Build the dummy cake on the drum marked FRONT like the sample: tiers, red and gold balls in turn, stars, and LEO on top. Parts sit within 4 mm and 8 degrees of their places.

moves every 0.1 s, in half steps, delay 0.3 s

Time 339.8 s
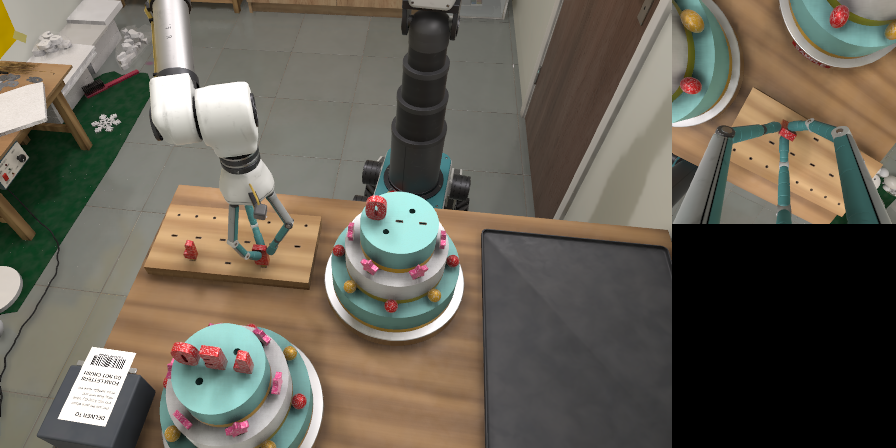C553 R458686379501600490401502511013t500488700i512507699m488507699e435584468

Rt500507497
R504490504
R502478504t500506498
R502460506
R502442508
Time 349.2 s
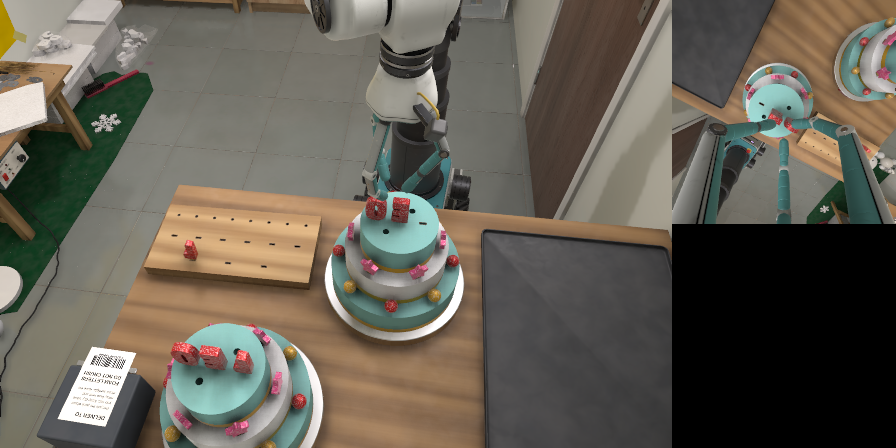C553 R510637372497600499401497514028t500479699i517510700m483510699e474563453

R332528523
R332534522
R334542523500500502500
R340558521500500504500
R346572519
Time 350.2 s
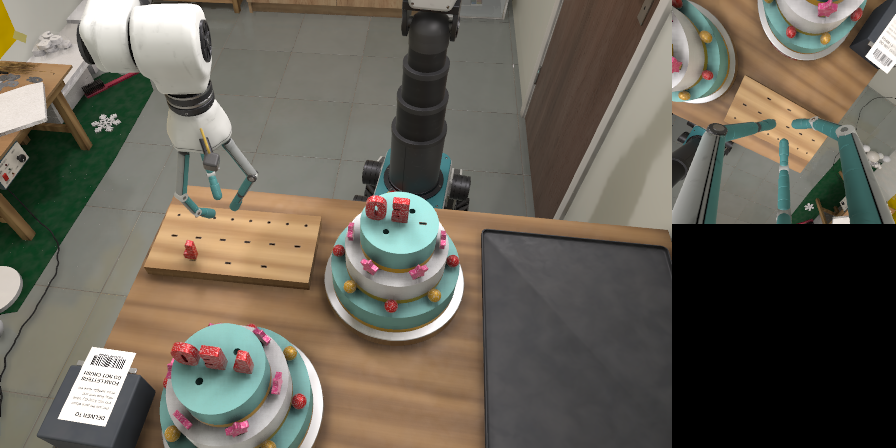C553 R445654380495600500401496514028t500479699i517510700m483510699e438571469

R458584508
R482554504
hold
hold
hold
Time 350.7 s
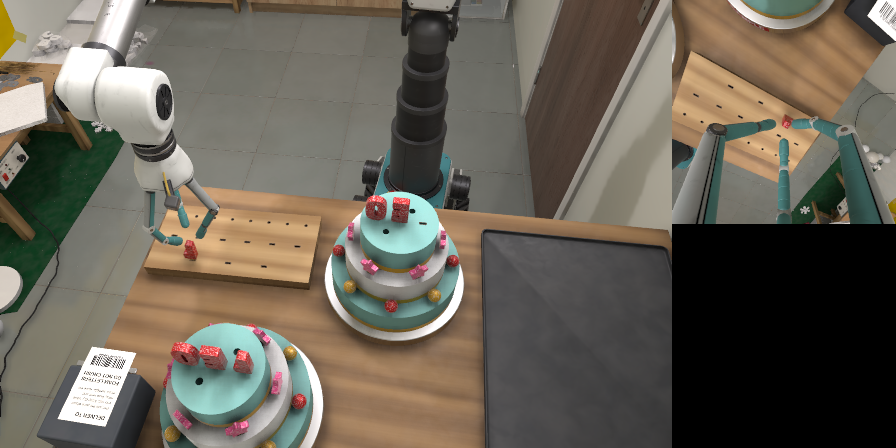C553 R425677382494600500401494514028t500479699i517510700m483510699e433584470

hold
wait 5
R504506504498498502500
R506518506496498504500
R506526506496498506500
R504528506
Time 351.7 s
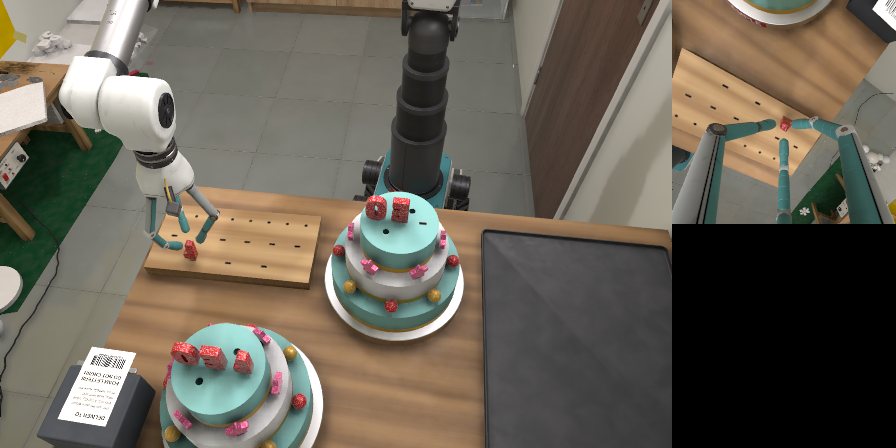C553 R424680382494600500401494514028t500479699i517510700m483510699e433586470

R502524502498498502500
R502518502
hold
hold
hold
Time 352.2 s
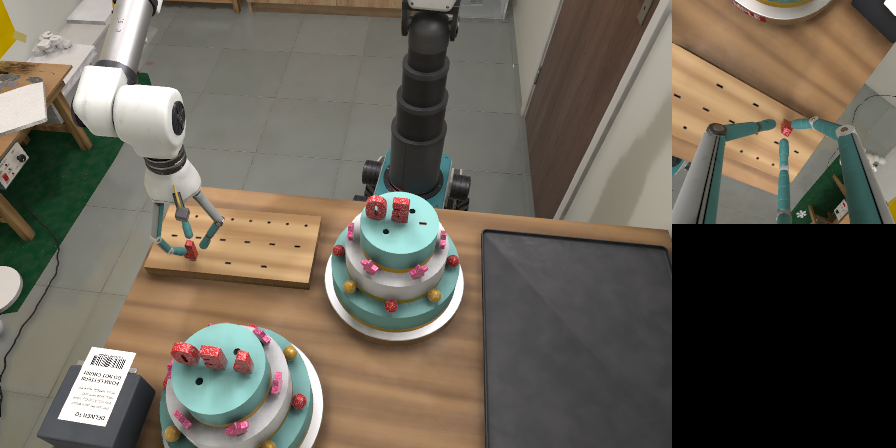C553 R425685382491600498401492512028t500479699i517510700m483510699e432588471

hold
Rt500504500i495497499m504498500
Ri495497499
Rt500504500i495497500
Rt500504500i497498500m503498500
Rt500504500i497498500m503498500
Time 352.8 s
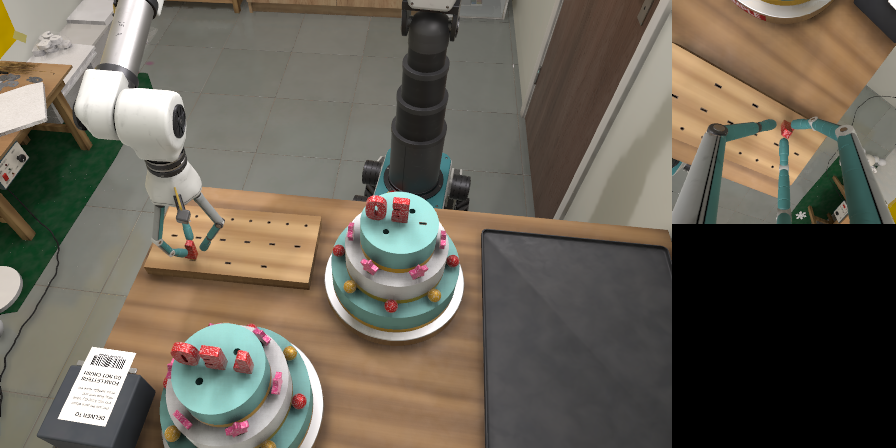C553 R425686382491600497401492512026t500480699i516510700m483510699e432588471

Rt500504500i496498500m503498500
Rt500504500i496498500m504498500
Rt500504500i501501500m500501500
Rt500504500i501501500
Rt500504501
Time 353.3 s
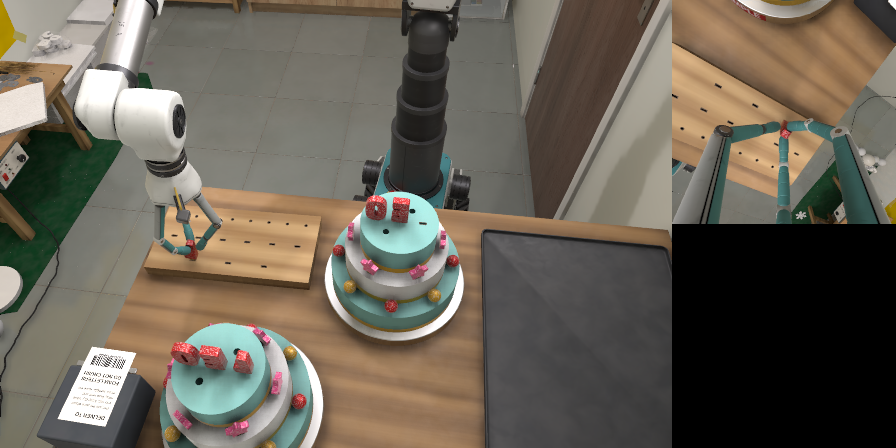C553 R425686382491600497401492512012t500488699i510506700m488507699e431588471

Rt500504500
Rt500505500
Rt500503499i496497499m504497499
Rt500505497i490494496m509494496
R504490502t500505497i490494496m510494496
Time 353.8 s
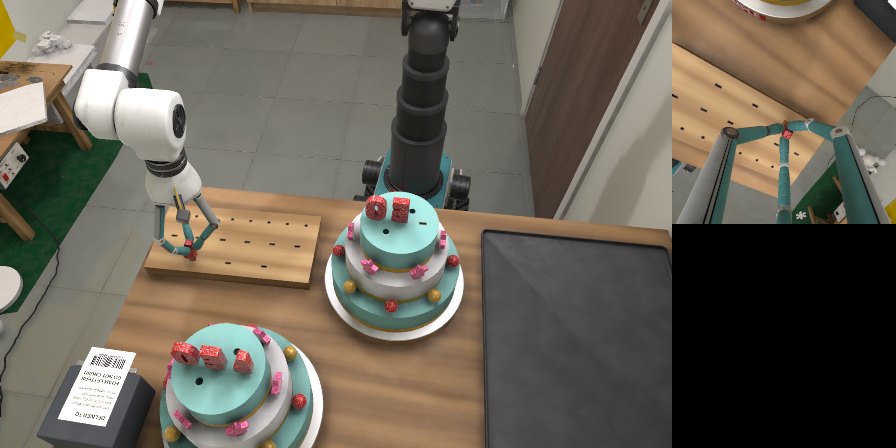C553 R425686382491600497401492512010t500493700i511507700m488508700e432588471

R504478504t500507498i490495497
R506458504i491496497m509496498
R508438504t500506498
R522414506
R548392508m508495497
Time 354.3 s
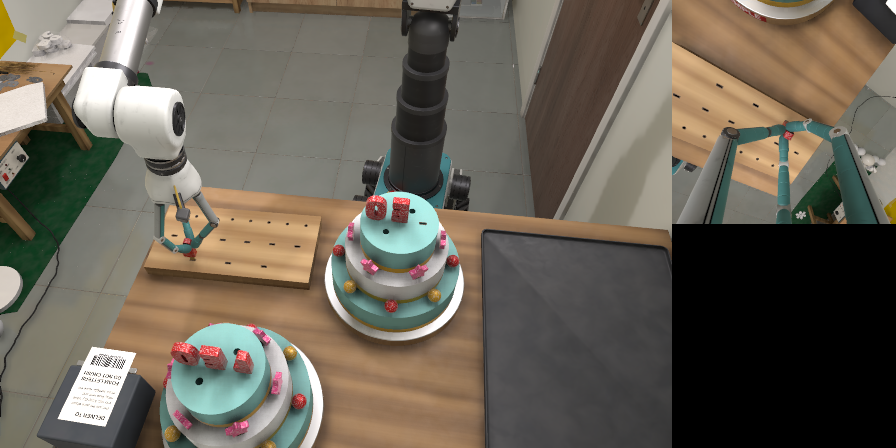C553 R425684382491600497401492512004t500497699i509505699m490506698e431588471

R580380511502500498500
R608378513502502496500
R630386513
R642396513502502496500
R650406513502502496500e540444484
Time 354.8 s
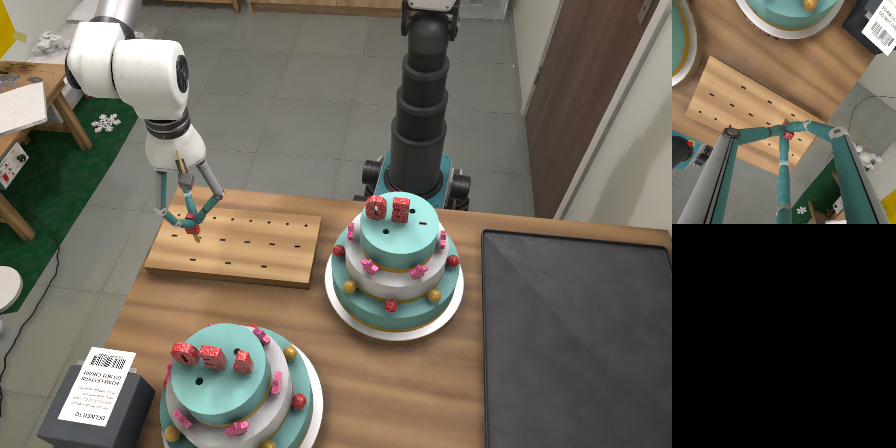C553 R433666383492600497401492512004t500497698i509505699m490506699e431578474

R656416511
R662426507502502496500
R668436503502500496500
R670448497502500494500
R672458494502500494500i492494497m508494497e580480453
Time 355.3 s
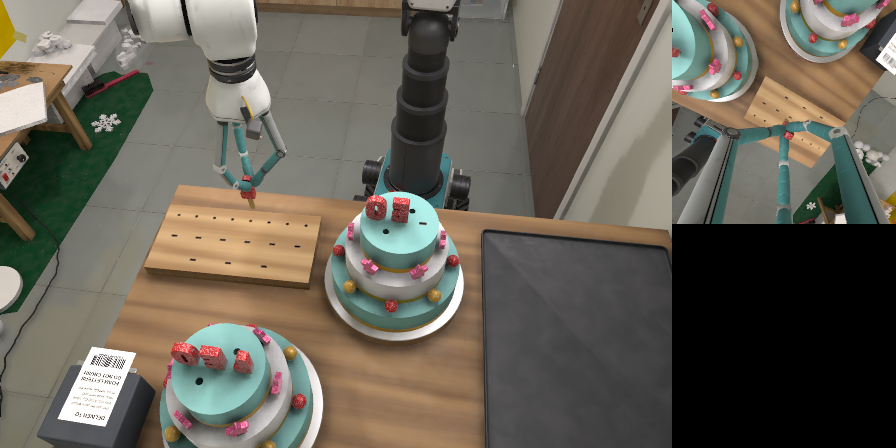C553 R462646385494600498401494513003t500497698i509505699m490506699e437565472

R672466486502502494500e592486447
R674468478e606490445
R670468465500502496500
R660466451500502496500
R636474445
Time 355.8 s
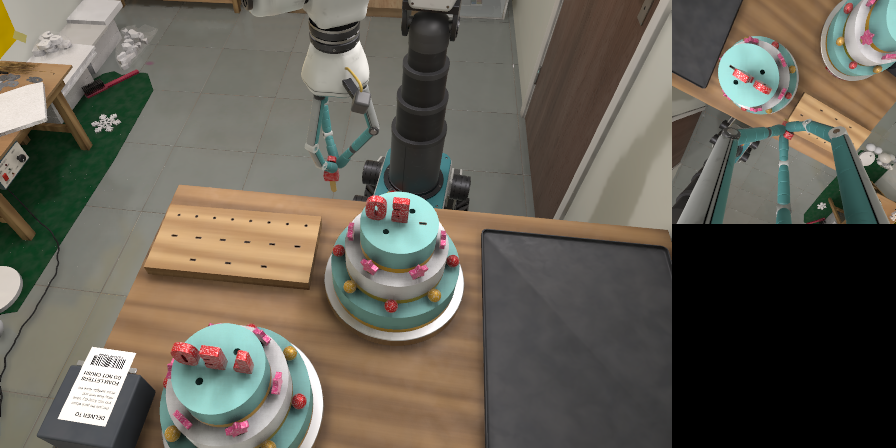C553 R497636384497600499401498514003t500497699i509504699m490505699e453559463

R600494447500500496500
R562520461
R530542478
R512542490
R504528498
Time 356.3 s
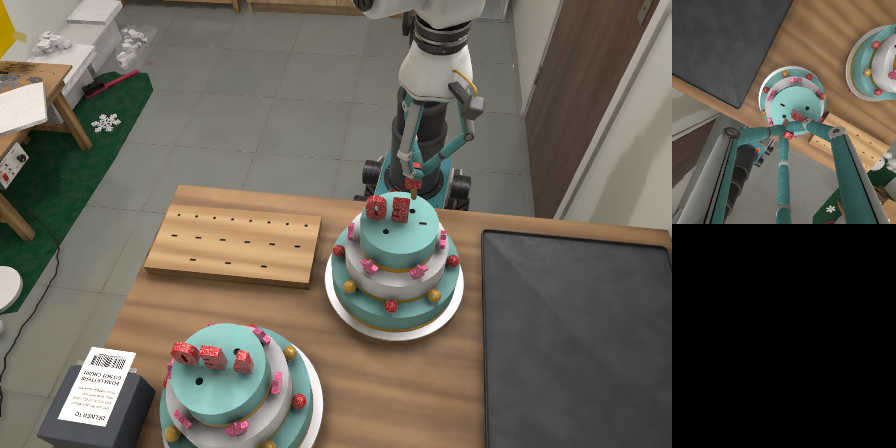C553 R525632374500600500401500515003t500497699i509504699m490505699e478561452

hold
hold
hold
hold
hold
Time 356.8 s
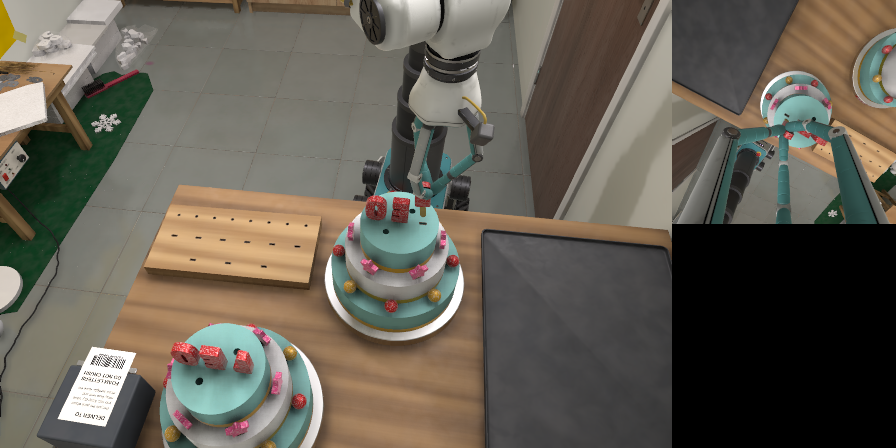C553 R527638371500600500401500515003t500497698i509504699m490505699e482566449

hold
hold
Rt500505498m507494496
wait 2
R504500502
R504502498500502502500
R504504496
R504504494
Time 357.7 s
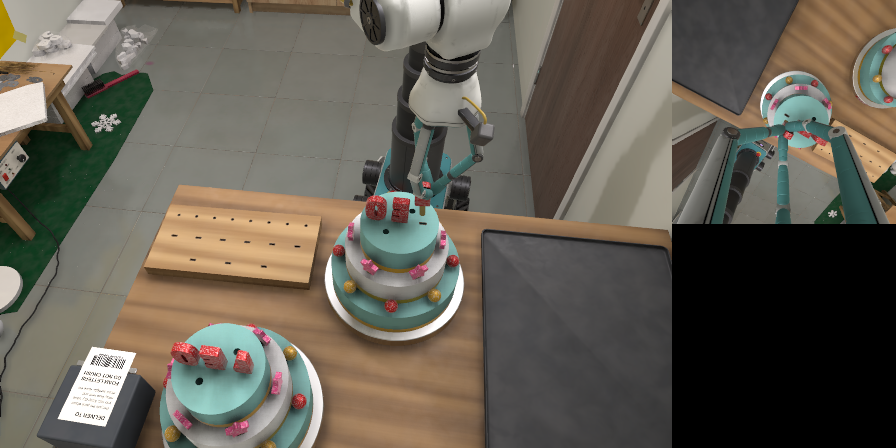C553 R527639371500600500401500515003t500496699i509504699m490504698e482566449

R504504494500502500500
R504504496500502500500
R502506500i493495497m507496498
R502506502
hold
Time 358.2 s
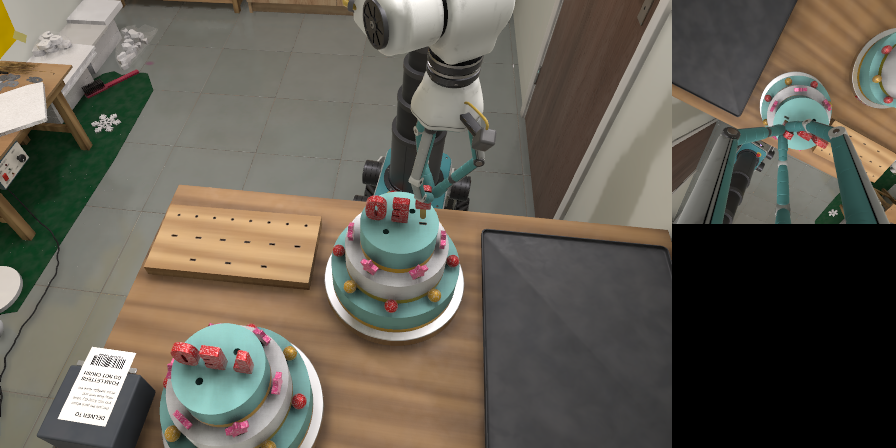C553 R528640370500600500401500516003t500497699i509504699m490504698e484567449

R502504504
R504506504500502502500
R506508502500502504500
R508510502500500506500
R508512502500500506500
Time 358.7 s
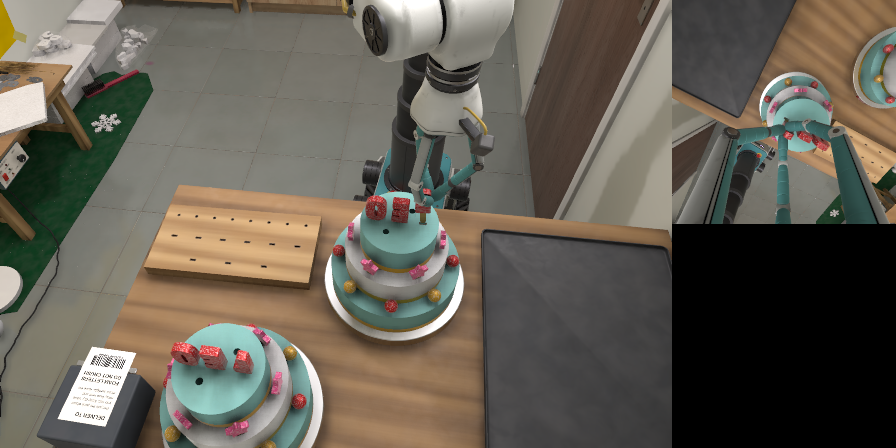C553 R528641370500600500401500516003t500497698i509503699m490504699e484568448

R508512502500500506500
R508512502500500506500
R508512502500500506500m508496497
R506512502
R504512502500500504500
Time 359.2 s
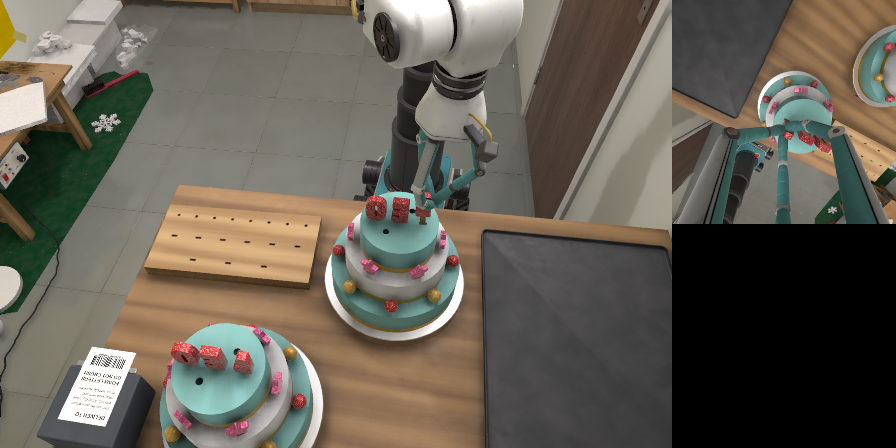C553 R528643370497600500402497517003t500497698i509503699m490504699e486569448

R504512502
R504510502
hold
R502502504
hold
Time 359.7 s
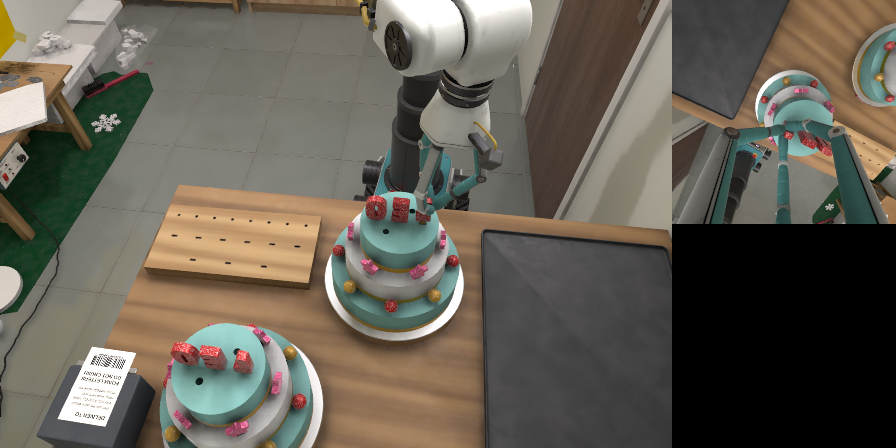C553 R529646370494600501402494517003t500497698i509503699m490504699e488570447

hold
hold
hold
hold
hold
